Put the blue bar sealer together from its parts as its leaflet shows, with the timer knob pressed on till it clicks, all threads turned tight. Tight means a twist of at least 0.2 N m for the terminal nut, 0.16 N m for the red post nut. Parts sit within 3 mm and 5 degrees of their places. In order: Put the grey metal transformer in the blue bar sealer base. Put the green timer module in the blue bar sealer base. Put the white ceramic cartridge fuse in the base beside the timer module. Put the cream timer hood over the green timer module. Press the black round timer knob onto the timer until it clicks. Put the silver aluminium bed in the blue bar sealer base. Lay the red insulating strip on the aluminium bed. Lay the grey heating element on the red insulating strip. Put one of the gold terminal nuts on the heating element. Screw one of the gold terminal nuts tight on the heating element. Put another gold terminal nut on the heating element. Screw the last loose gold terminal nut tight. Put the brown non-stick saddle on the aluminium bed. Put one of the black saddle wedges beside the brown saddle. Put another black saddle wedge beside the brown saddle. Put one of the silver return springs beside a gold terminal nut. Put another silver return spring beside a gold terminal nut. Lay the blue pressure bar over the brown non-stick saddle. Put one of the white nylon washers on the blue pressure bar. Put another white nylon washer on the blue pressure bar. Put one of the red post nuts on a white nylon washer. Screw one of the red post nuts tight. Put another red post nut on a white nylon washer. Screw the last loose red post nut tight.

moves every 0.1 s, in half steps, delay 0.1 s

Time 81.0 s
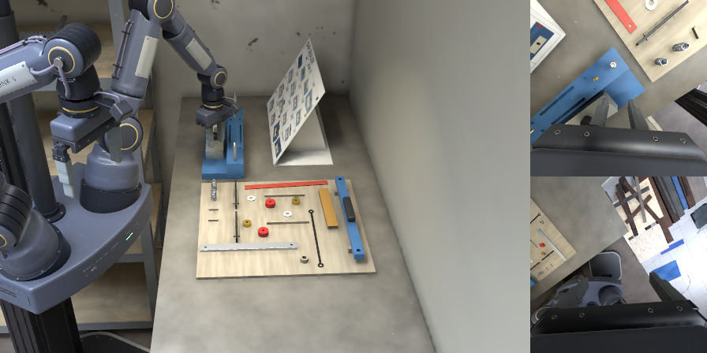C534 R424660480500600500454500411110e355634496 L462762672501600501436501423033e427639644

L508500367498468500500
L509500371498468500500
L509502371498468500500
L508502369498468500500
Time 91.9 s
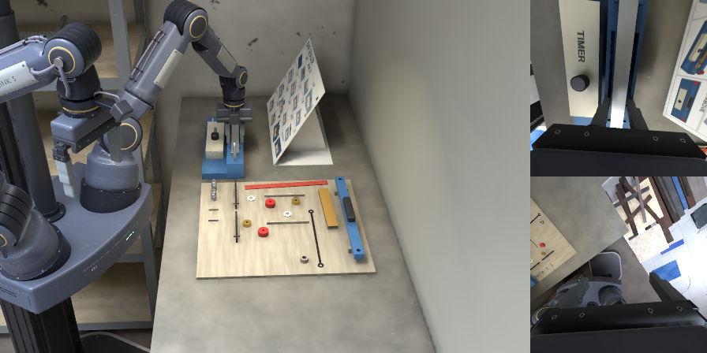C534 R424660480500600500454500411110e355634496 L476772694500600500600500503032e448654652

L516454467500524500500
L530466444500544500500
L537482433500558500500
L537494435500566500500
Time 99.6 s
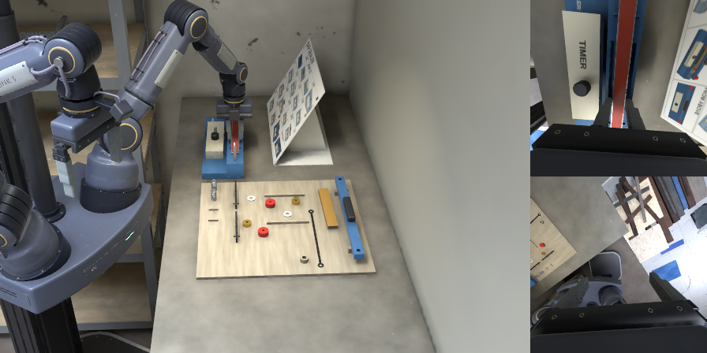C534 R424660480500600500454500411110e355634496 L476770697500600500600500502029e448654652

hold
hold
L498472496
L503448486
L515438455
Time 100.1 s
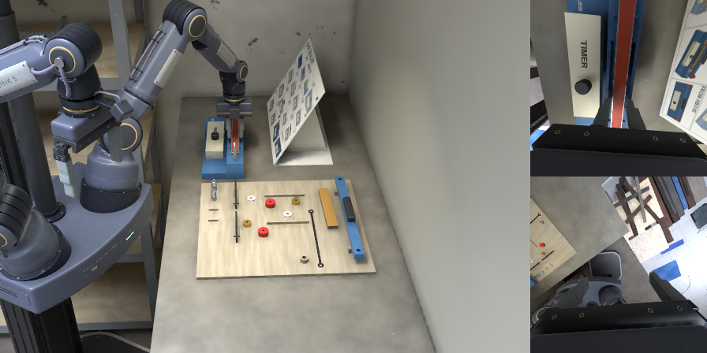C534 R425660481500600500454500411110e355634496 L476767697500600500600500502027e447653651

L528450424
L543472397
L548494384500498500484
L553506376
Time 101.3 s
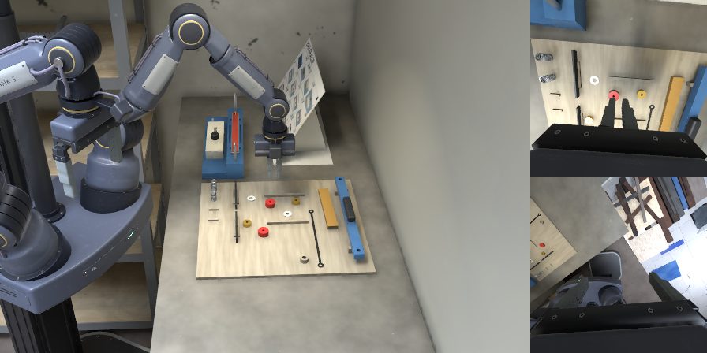C534 R424660480500600500454500411110e355634496 L508763627500600501600500503011e453647623

L551510378
L551510376
L551510376498498500500
L553510376
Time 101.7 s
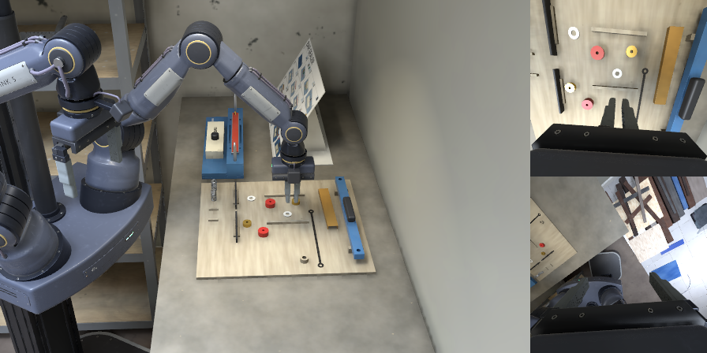C534 R424660480500600500454500411110e355634496 L519765601500600501600500503011e461653609

L553510380
L551510382
L544510392
L530520422
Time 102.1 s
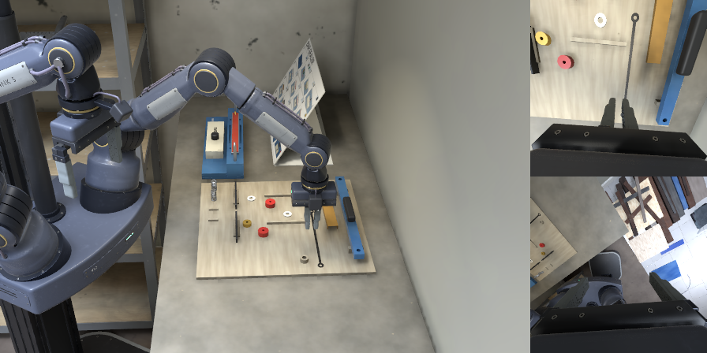C534 R424660480500600500454500411110e355634496 L531768576499600500600501504011e468663594

L517528459500500498500
L507520487
hold
L498498502
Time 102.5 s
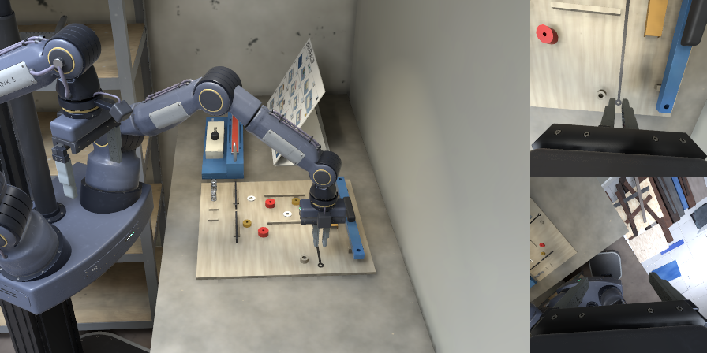C534 R424660480500600500454500411110e355634496 L535772567500600500600500504011e471672587

hold
L498502500
L500518496
L499536492
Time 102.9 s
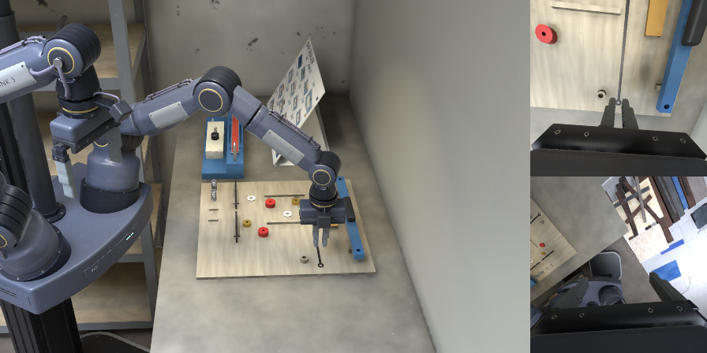C534 R424660480500600500454500411110e355634496 L535773567500600500600500504011e471672587

L499544492
L500542494
L498536498
L498528500
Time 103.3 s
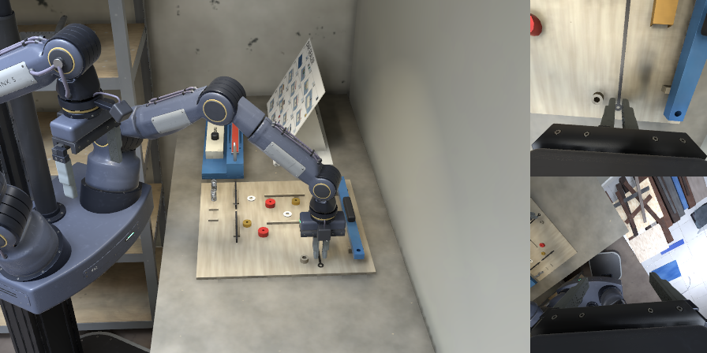C534 R424660480500600500454500411110e355634496 L535782566500600500600500504011e473677585

L498516500
hold
hold
L504500498500498500500
L508500495500494500500
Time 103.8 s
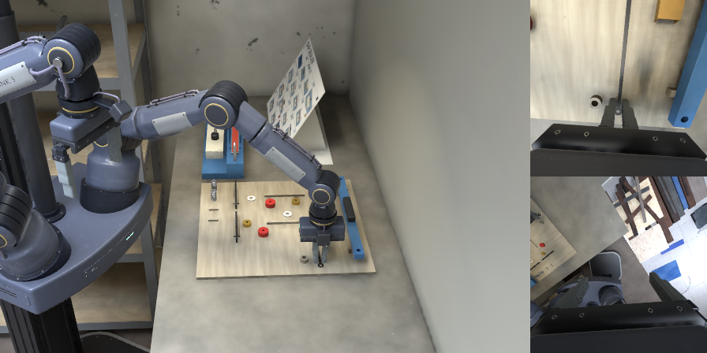C534 R424660480500600500454500411110e355634496 L535785566500600500600500504011e474680584

L509500491500492500500
L511500487500492500500
L511500483
L505500482
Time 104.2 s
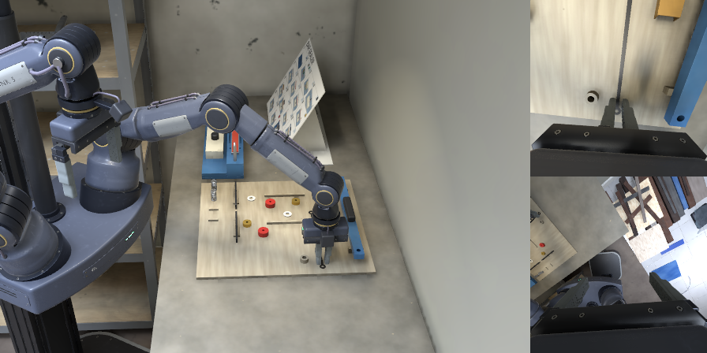C534 R424660480500600500454500411110e355634496 L537785564500600500600500509011e475682583

L500500478
L494500478498502498500
L491500483498506500500
L487500483498508500500
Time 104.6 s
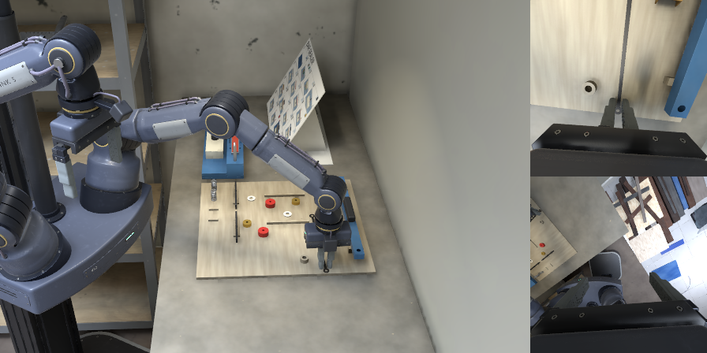C534 R424660480500600500454500411110e355634496 L538785560500600501600500509011e475684581

L483500483500510500500
L481500487500510500500
L479500490500512500500
L479500490500512500500
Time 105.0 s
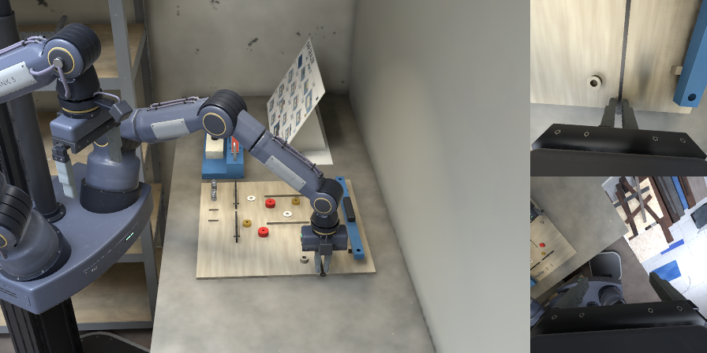C534 R424660480500600500454500411110e355634496 L535785556500600500600500502011e474683580

L481500487500510500500
L483500483500508500500e498498500
L487500481e500502498
L493500482498502500500e499506492
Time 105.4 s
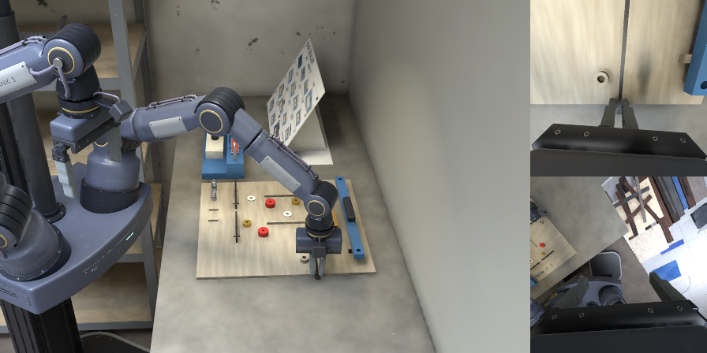C534 R424660480500600500454500411110e355634496 L532785554500600501600500495011e473681579

L494500478e499508488
L497500480
L499500486
L499498490
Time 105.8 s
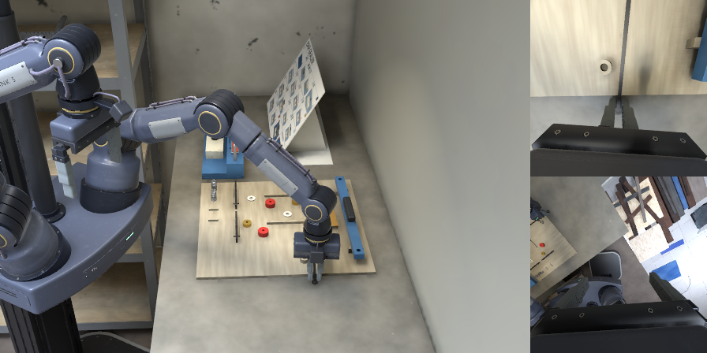C534 R424660480500600500454500411110e355634496 L530785549500600500600500494011e472682577

L498500500
L499502510
hold
hold
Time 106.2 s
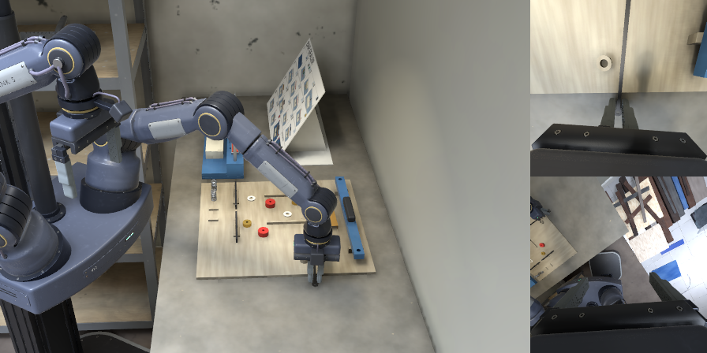C534 R424660480500600500454500411110e355634496 L531786549500600500600500494011e472682577

hold
L500498502500500500489
hold
hold
hold
